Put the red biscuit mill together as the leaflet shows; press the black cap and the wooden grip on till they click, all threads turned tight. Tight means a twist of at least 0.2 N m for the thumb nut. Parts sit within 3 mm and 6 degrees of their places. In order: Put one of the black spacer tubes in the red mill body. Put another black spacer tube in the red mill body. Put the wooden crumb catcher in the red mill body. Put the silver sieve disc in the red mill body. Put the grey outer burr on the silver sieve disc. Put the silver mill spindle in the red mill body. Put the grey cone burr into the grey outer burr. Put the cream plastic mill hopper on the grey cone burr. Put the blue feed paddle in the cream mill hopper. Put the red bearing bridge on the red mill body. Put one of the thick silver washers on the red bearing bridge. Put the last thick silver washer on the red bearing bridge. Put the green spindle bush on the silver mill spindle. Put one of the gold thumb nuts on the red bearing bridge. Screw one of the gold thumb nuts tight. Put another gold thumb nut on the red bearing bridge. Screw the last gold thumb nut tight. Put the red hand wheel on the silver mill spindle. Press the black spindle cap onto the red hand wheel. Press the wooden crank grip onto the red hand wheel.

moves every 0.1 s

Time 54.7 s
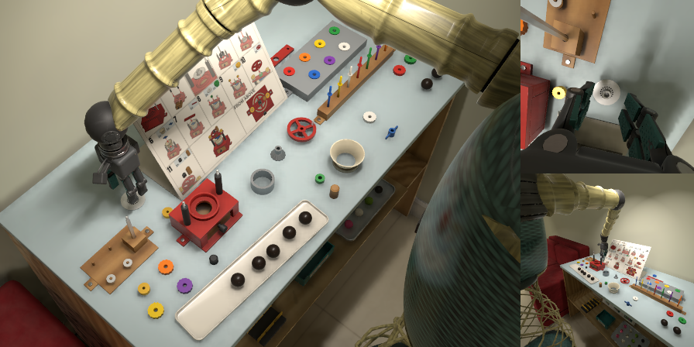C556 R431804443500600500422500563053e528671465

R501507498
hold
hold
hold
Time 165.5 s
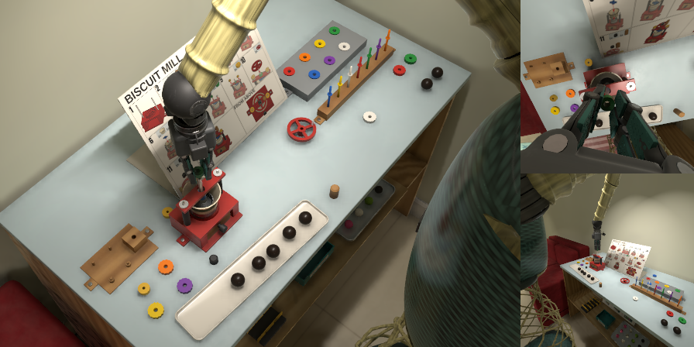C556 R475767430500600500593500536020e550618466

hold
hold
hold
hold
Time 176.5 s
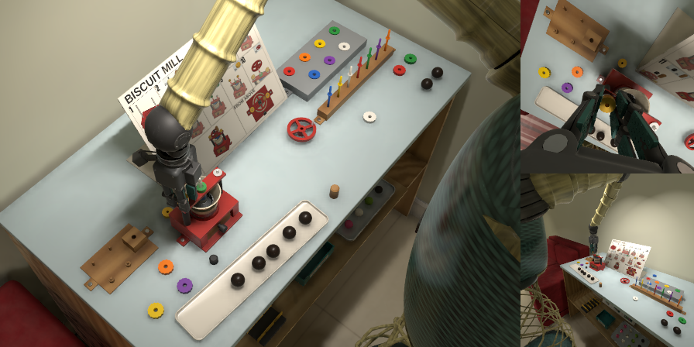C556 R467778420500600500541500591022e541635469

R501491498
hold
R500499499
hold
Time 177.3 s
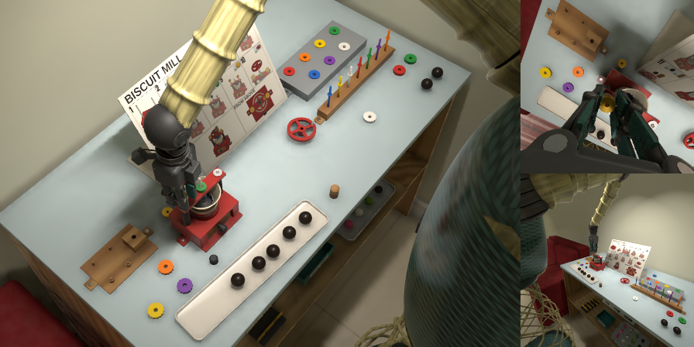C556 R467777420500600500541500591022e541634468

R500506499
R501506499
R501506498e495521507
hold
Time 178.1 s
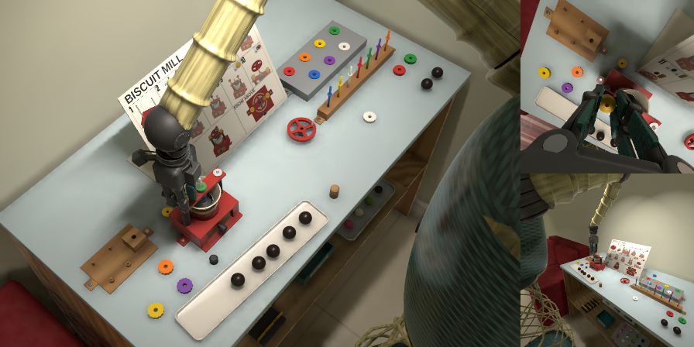C556 R466777420500600500541500591022e541635469

R500491499
hold
R501499498
hold
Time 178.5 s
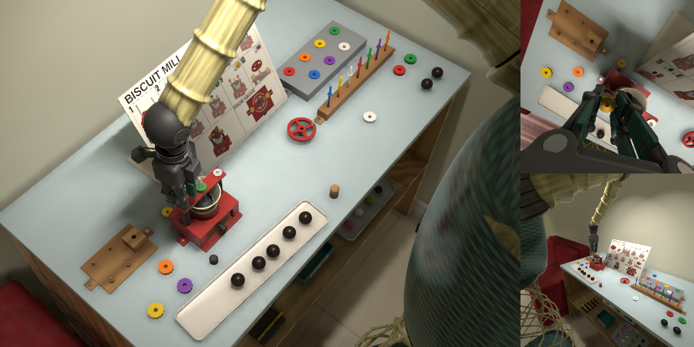C556 R467776420500600500541500591022e542634469

hold
hold
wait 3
R501503498
R502505497
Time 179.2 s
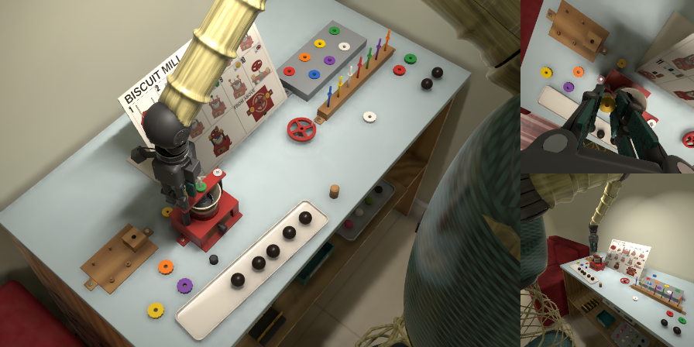C556 R467776420500600500541500591022e542634469

R502507498
R501506498
R501506499
R501506499
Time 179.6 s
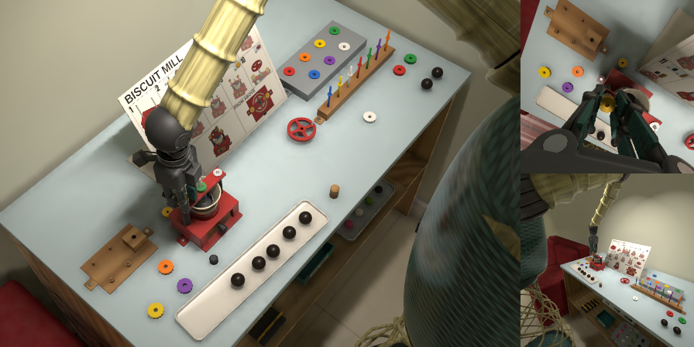C556 R467778420500600500541500591022e541635469

hold
hold
hold
R500500499501523500504
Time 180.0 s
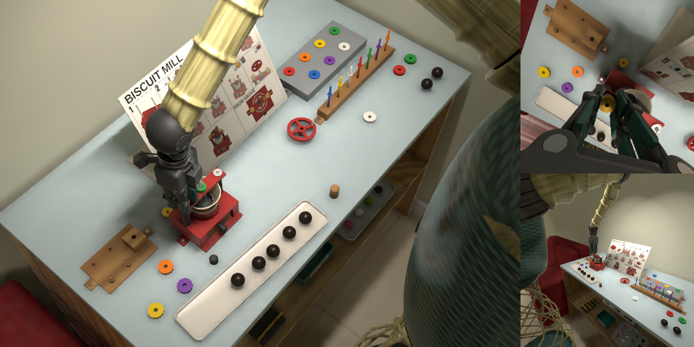C556 R467780419500600499541501591022e541636469

R500500499501547499500e490500486
R500500499501555499500
R500500499501556499500
R500499499501556499500
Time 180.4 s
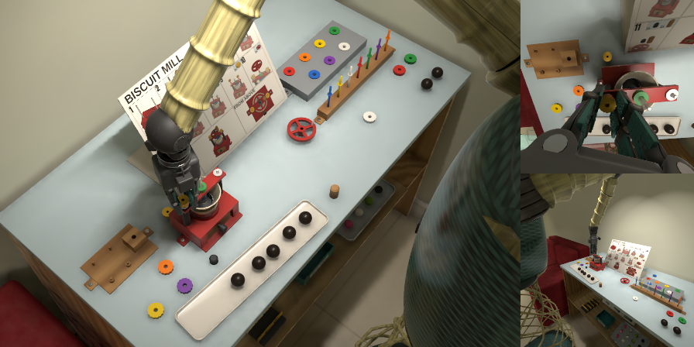C556 R467780420500600499588500548022e538629459

R500499499501555500500e487497477
R500499499501555500500
R499499499501552499500
R499499499501532499500
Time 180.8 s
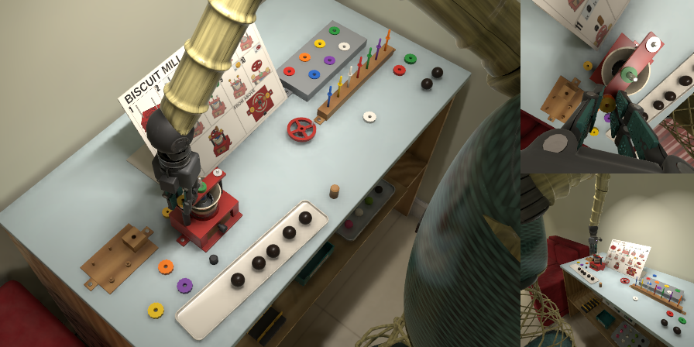C556 R467780420500600499591500459022e534621445

R499499499501511500500
hold
R499499499500500500500
R499499499500496500512
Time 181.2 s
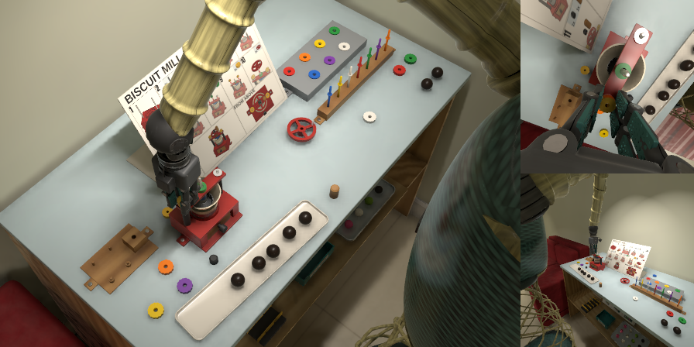C556 R467780420500600500586500450022e533620443

R499499499501478500500
R500499499501459500500
R501500499500450500500
R501501499500448500500
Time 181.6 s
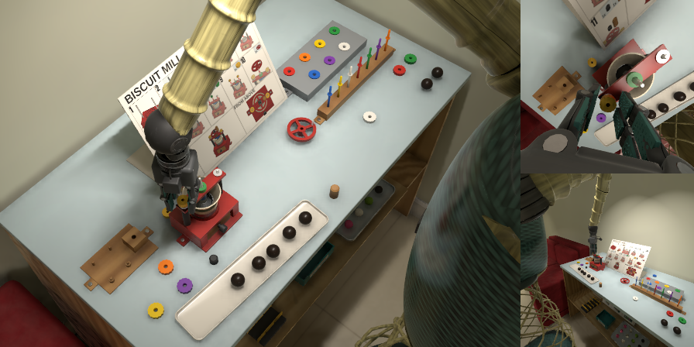C556 R467779420500600500599500488034e535624451

R501501499500448500500e506536541
R501501498500448500500
R501501498500449500500
R500500498500449500500
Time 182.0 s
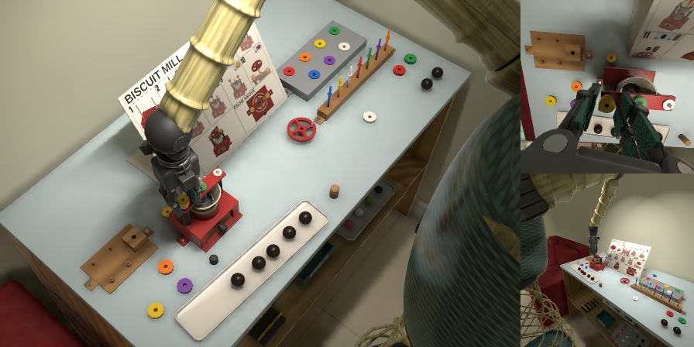C556 R467779420500600500572500569034e539632464

R501501498500449500500e504534528
R501501499500449500500
R501501499500449500500
R500501498500448501500e504529520
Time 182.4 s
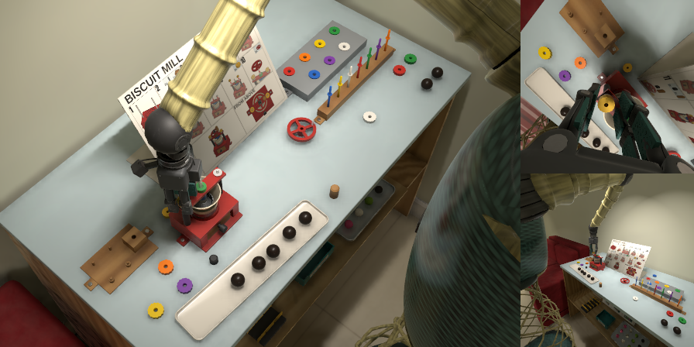C556 R467779420500600500504500600034e542640472

R501501498500448501500
R501501498500456500496
R500500498500492500500e498517506
R500500498500530500484
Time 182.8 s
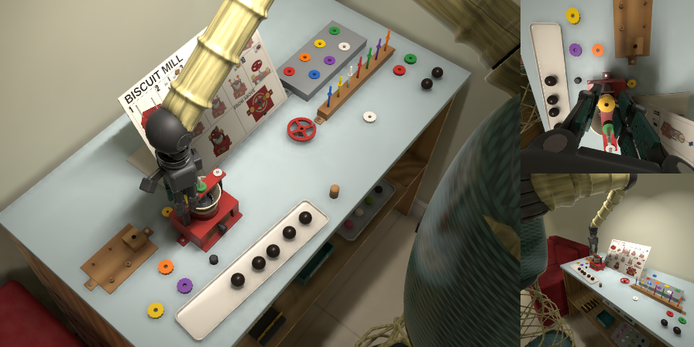C556 R467779420500600500450500587030e544645477

R501500498500548500500
R500500499501552500500e491499489
R500500499500552500500
R500500499500552500493
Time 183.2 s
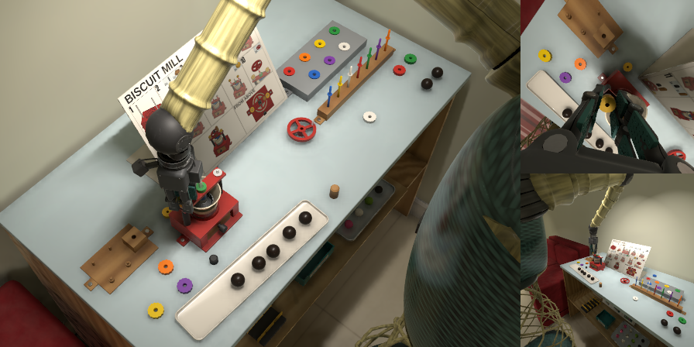C556 R467780419500600499527501596022e542639472

R500499499501552500504
R500499499501552500500e489496483
R499499499501551499500
R500499500501551499500
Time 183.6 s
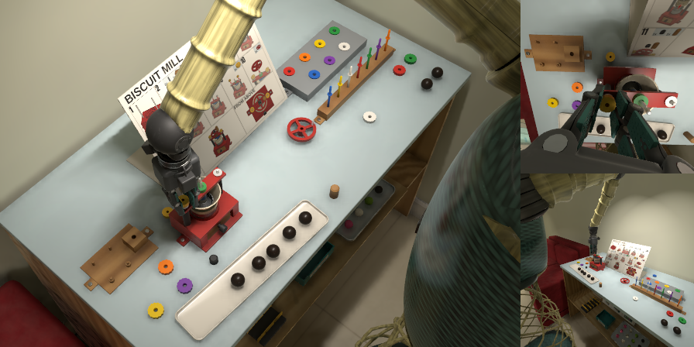C556 R467780419500600499587500550022e538631462

R500499499501552500500
R499499499501552500500
R499499499501551500500e489499479
R499499499501548500500
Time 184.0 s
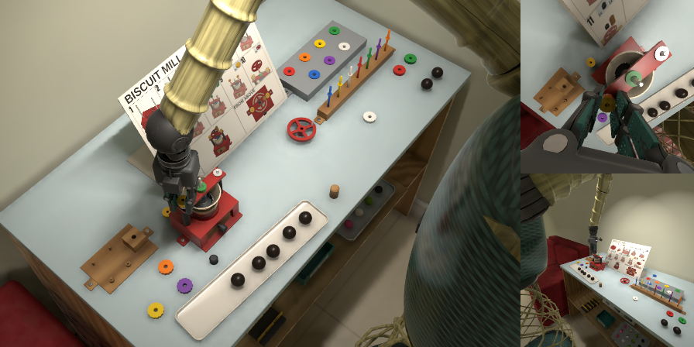C556 R467780419500600499599500484022e535623449

R499499500501530500500
R499499499501511500500
hold
hold
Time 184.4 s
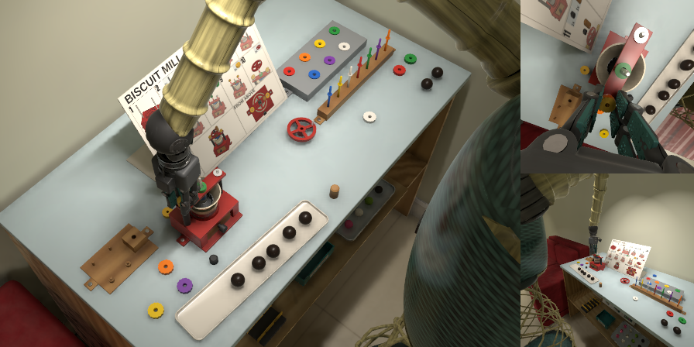C556 R467780419500600500586500450022e534621444

R500499499500478500512
R500499499500456500500
R500499500500448500500
R501500500500448500500
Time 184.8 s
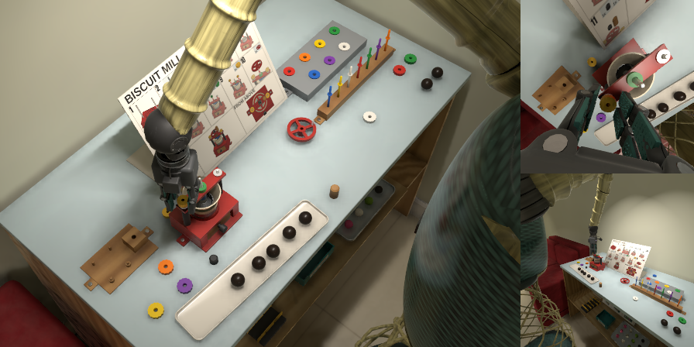C556 R467779420501600500599499488034e536625453

R501501499500448501500
R500501498500448501500e505534535
R501501498501449500500
R501501499500449500500
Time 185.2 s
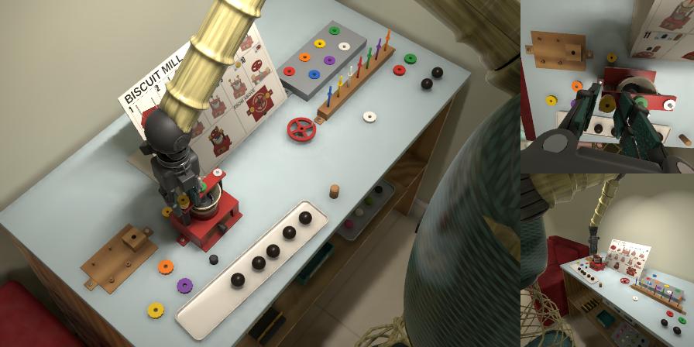C556 R467779420500600500578500562034e539633465

R501500498500449500500e505534528
R501501498500449501500
R501501499500448501500
R501501499500448500500e502530518
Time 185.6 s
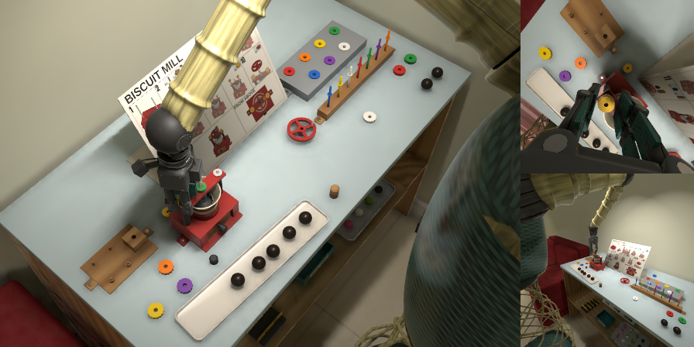C556 R467780420500600500503500600034e542641474

R500500497500449500500
R501501498500456500496e501528514
R500500499500491500500
R501501499500530500485
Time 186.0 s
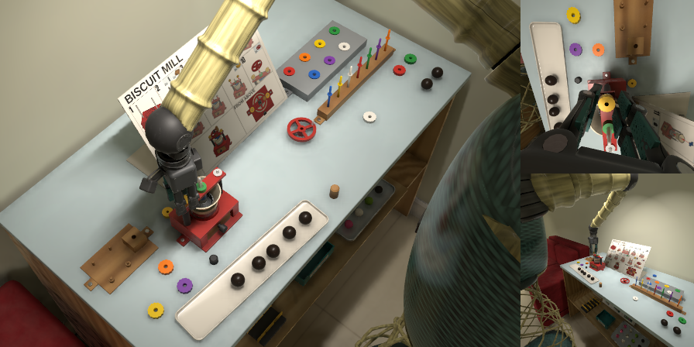C556 R467779420500600500450500586030e544646478

R500500497500549500500e492498490
R500500499501552500500
R500500499501552500500e491498488
R500500499501552500493
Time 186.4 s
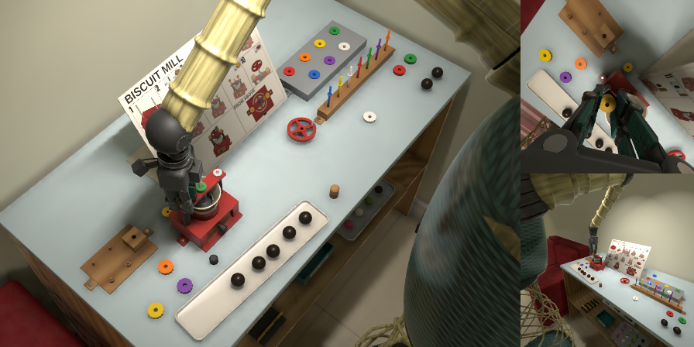C556 R467780419500600500526500597022e541639472

R500499499501552500504
R500499499501552500500e490495484
R500499499501552500500
R500499499501552500500
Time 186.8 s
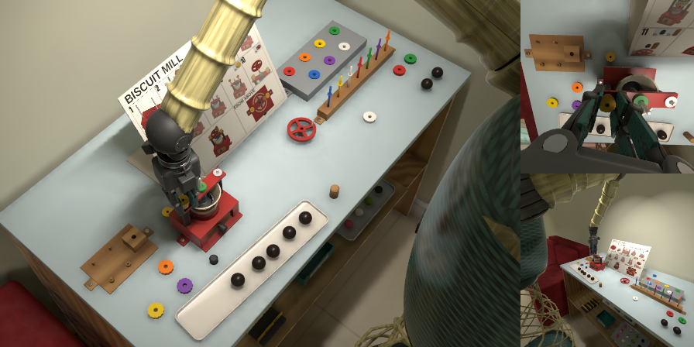C556 R467780419500600500581500558022e539631463

R500499499500552500500
R499499499500551499500e489498481
R499499499501551499500e489499481
R499499499501548500500
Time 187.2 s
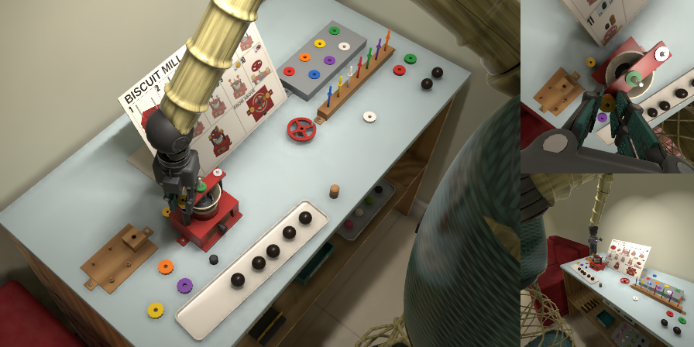C556 R467780420500600499597500475022e535624451

R499499499501530500500
R499498499501511500500
hold
hold
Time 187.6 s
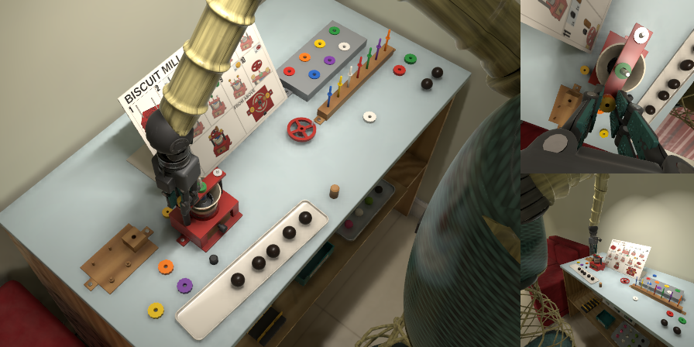C556 R467780420500600500586500450022e534621445

R499499499501478500512
R500499499501456500500
R500499500500448500500
R501500500500448500500
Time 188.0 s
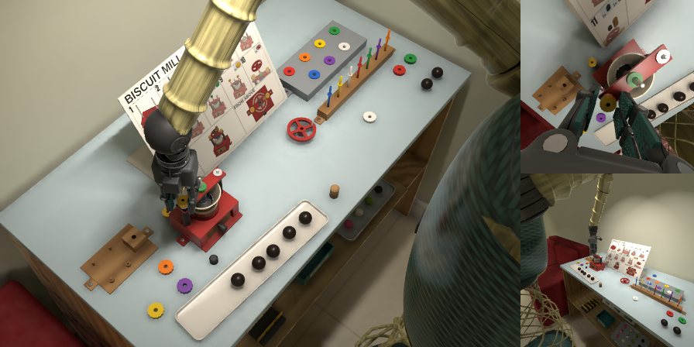C556 R467779420500600500599500489034e536626454

R501501499500448500500e506535538
R501501498500449501500
R501501498500449500500
R501501498500449500500e504534528
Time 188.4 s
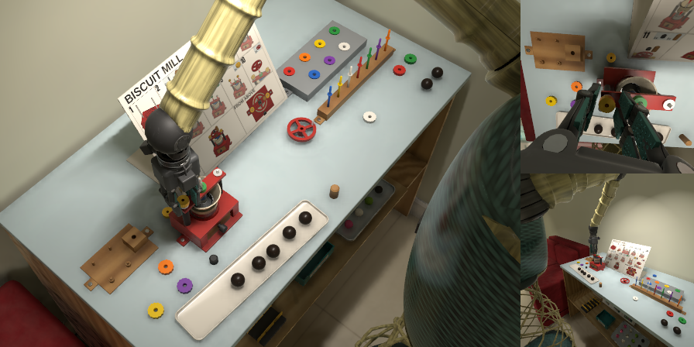C556 R467779420500600500572500569034e540634466

R501501498500449500500
R501501499500448500500
R500500498500448501500e504529521
R501501498500449501500
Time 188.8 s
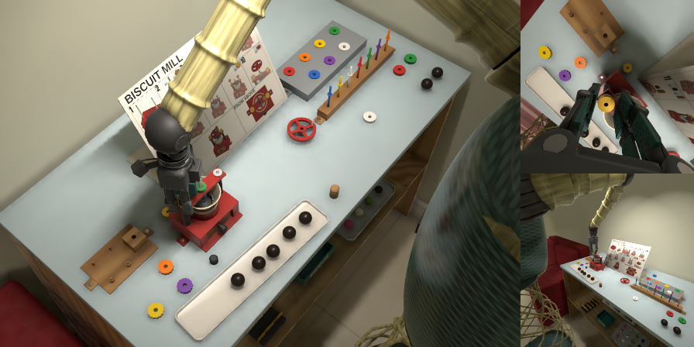C556 R467779420500600500513500599034e542641474

R501501498500449500500e502530517
R501501499500456500496
R500500499500491500500
R500500498500530500486e494504495
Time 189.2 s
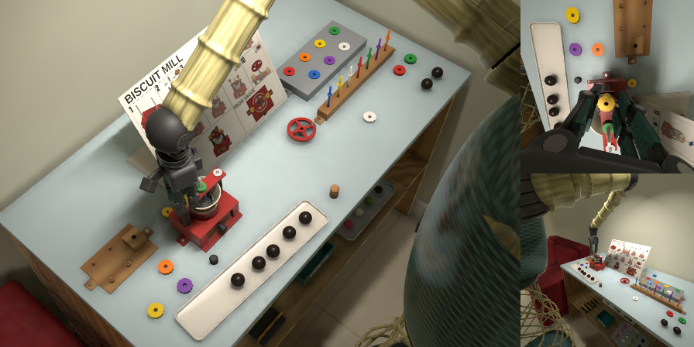C556 R467780420500600500450500587030e544646478

R500500497500548500500
R500500499501552500500e492499490
R500500499501552500500
R500500499500552500493
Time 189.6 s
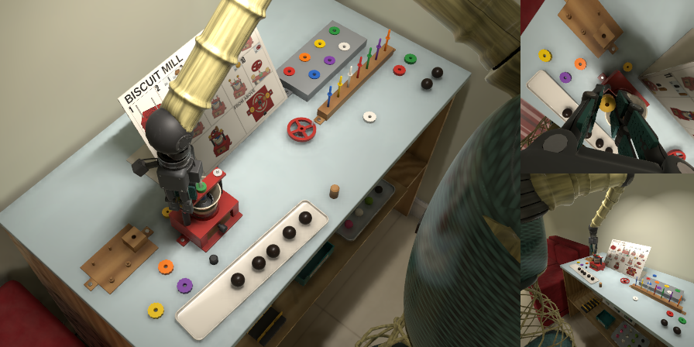C556 R467780419500600500526500596022e542640472

R500500499501552500504e490496486
R500500499501552500500
R500500499500552500500
R500499499501551500500
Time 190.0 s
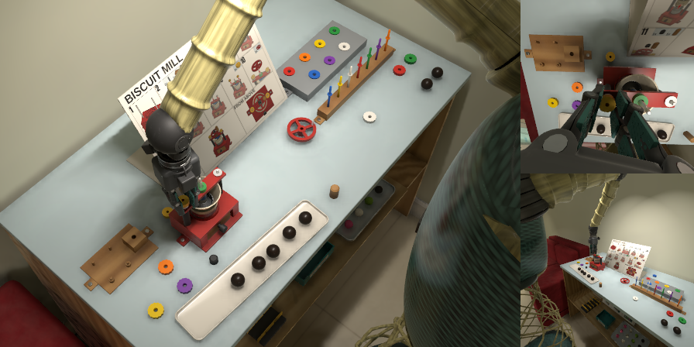C556 R467780419500600499587500550022e539632464

R499499499501551500500e489497481
R499499499501552500500
R499499499501552500500
R499499499501548499500
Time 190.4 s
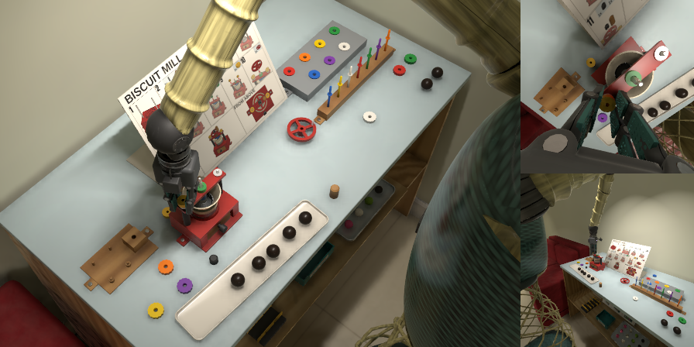C556 R467780419500600499597500475022e536624451

R499499499501530500500
hold
R499499500500501500500
hold
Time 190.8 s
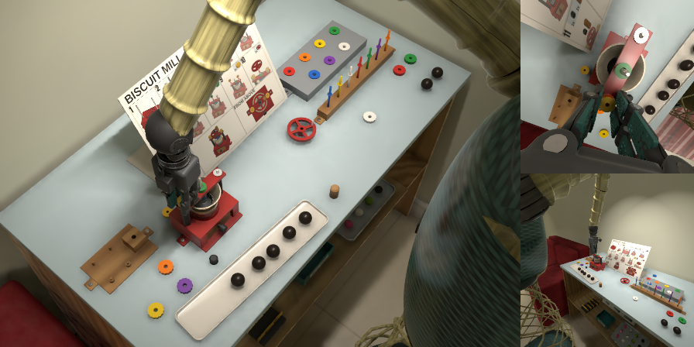C556 R467780419500600499586499450022e534622447

hold
R499499499501478500511
R500499499501456500500
R501500500500448500500e506533542
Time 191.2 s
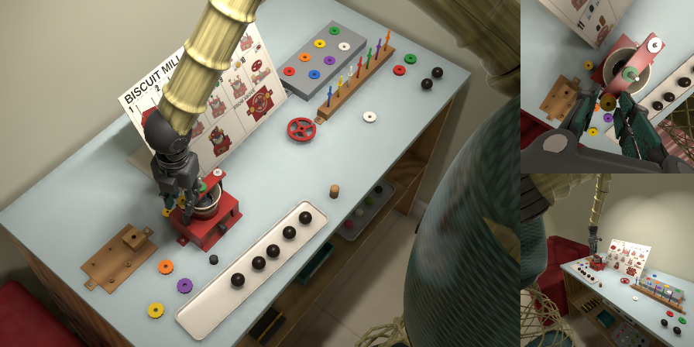C556 R467779419501600500598499479034e536624451

R501501499500448501500
R501501499500448501500
R501501497500449500500e505535533
R500501498500449500500
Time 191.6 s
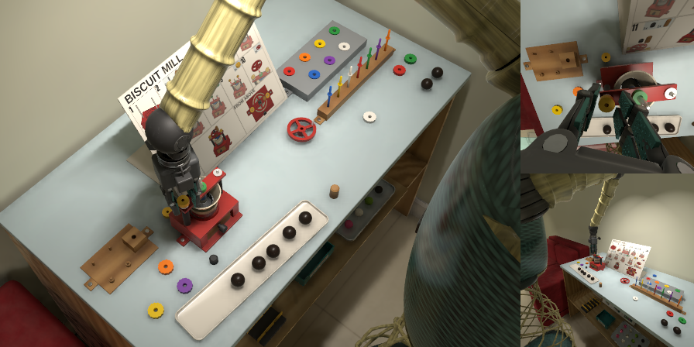C556 R467779420500600500589500546034e539632464

R501501499500449500500
R501500499500449500500e503532524
R501500498500448500500
R500501498500448501500e503531520
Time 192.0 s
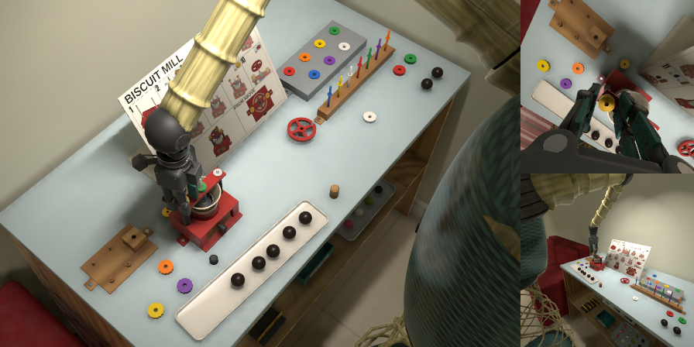C556 R467779420500600500532500595034e542640473

R500501498500449501500
R501501499500449500500e502527515
R501500498500456500496
R501501498500491500500e498516505
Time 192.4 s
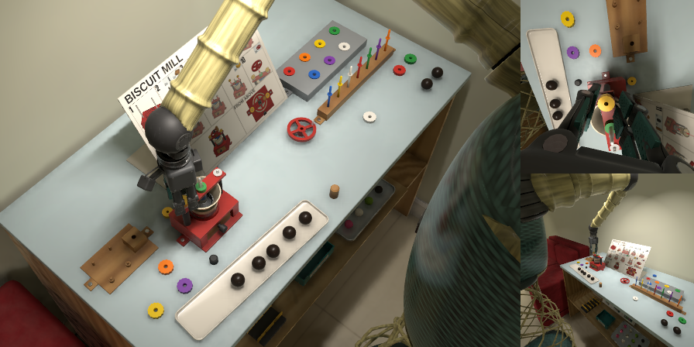C556 R467779420500600500451500587030e544646478

R500501498500530500486e494508497
R500500498500549500500
R500500499501552500500e492498490
R500500499501552500500
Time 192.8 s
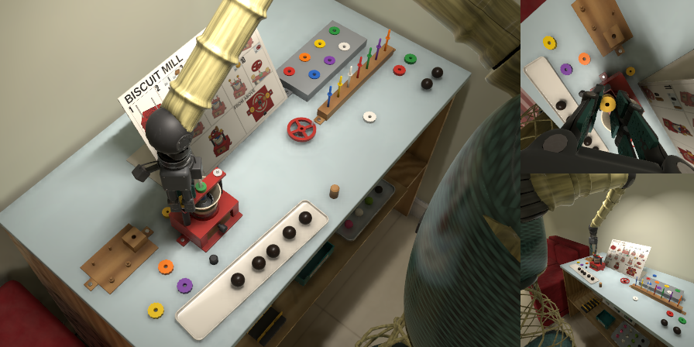C556 R467780419500600500507500600022e543642475

R500499499501552500500
R500499499501552500500e490496486
R500499500501552500500
R500499500501552500500
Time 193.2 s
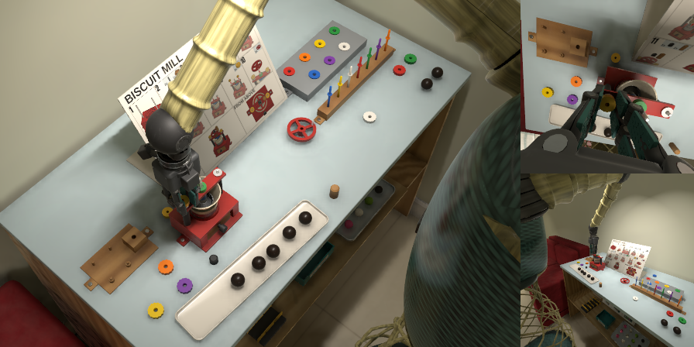C556 R467780419500600500575500566022e540635467

R499499500501552500500
R499499499501551500500e489498482
R499499500501551499500
R499499500501552499500
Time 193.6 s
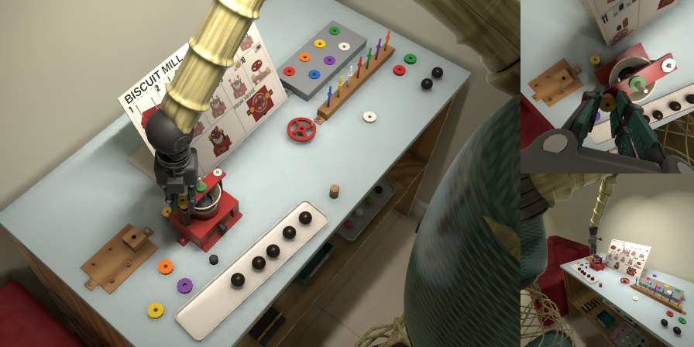C556 R467780419500600499600500504022e537627457

R499499500501548500500
R499499499501530500500
hold
hold
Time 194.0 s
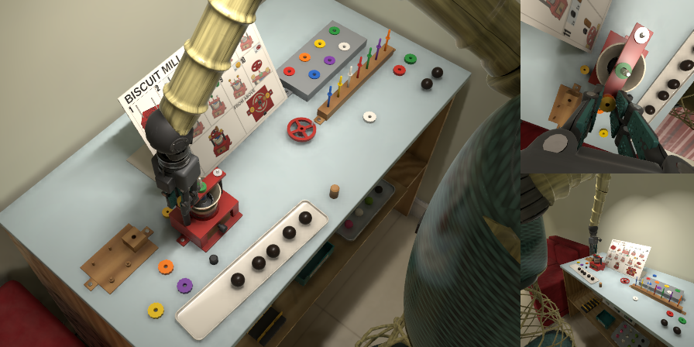C556 R467780419500600499587499450022e535623448

R500499500501500500500
hold
R500499500501496500512
R500499499501478500500
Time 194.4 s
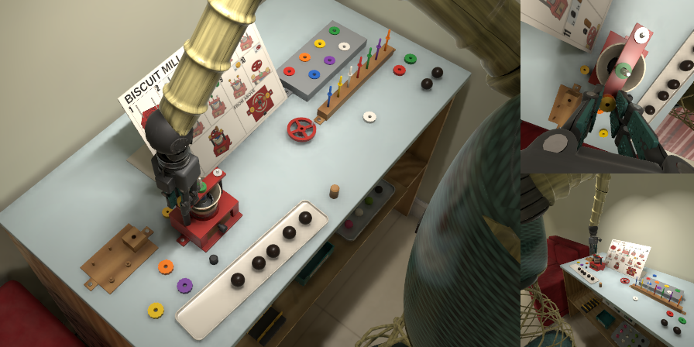C556 R467780419500600500587499451024e535623448

R500499499500459500500
R501500499500450500500
R501501500500448501500e505535538
R501501499500448501500
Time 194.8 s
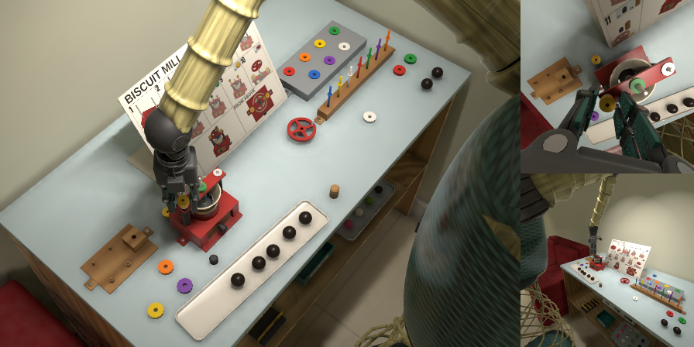C556 R467779420500600500598500518034e538629460

R501501498500449500500
R500501498500449500500e504534528
R500501498500448501500
R501501499500448501500e504532524
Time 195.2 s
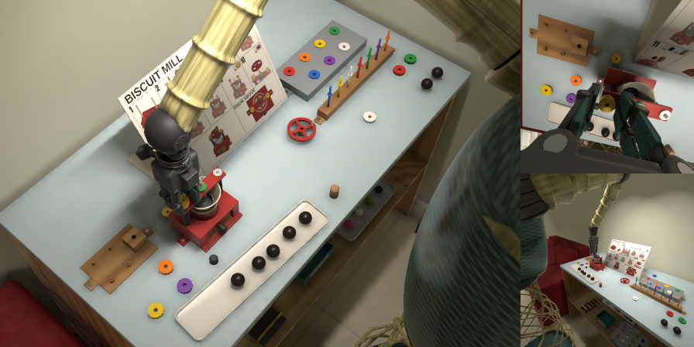C556 R467780420500600500557500582034e541637470

R501500499501449500500
R501501498500449500500e502532519
R500501497500449500500
R501501499500449500500e502528515
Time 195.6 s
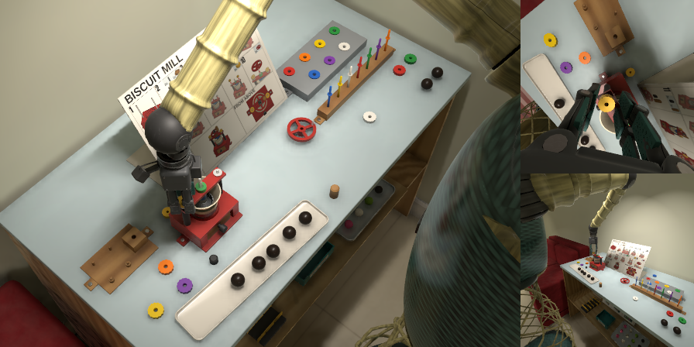C556 R467780420500600500484500599034e543644477

R501500499500455500495
R501501498500491500500e498516505
R500500498500530500486
R500500498500549500500e493500492
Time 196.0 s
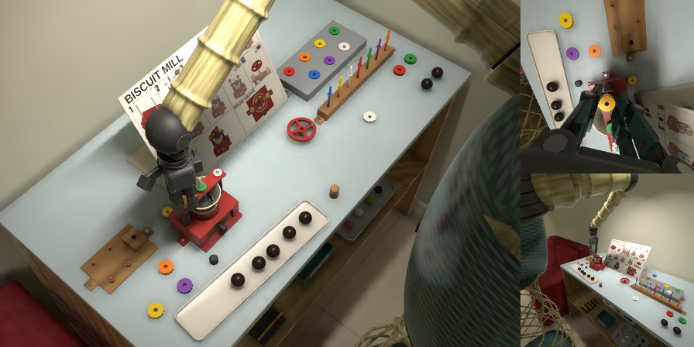C556 R467780419500600500469501595023e544646478

R499500499501552500500
R500499499501552500500e491497488
R499499500501553500500
R499499500501553500504e491496487
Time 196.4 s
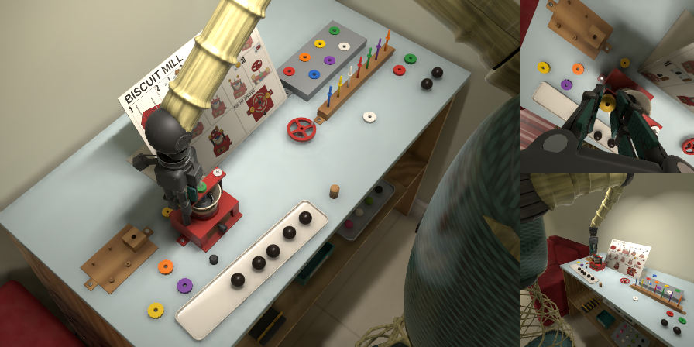C556 R467780419501600499544500590023e541639472

R499499500501552500500
R499499500501552500500e489495483
R500499500502552500500
R500499500502552500500e489494480
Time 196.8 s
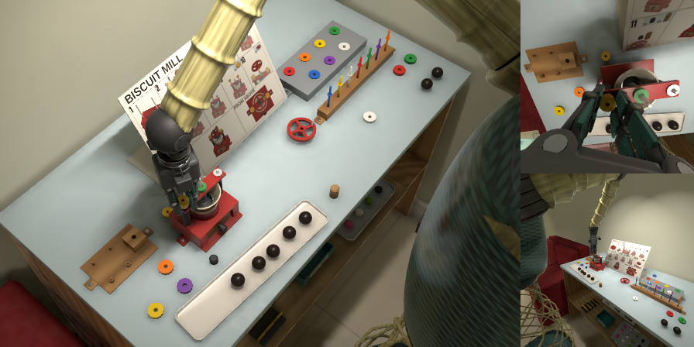C556 R467780419500600499594500533023e539632463

R499499500501552500500
R500499500501553500500
R500499500501549499500
R500498500501531499500
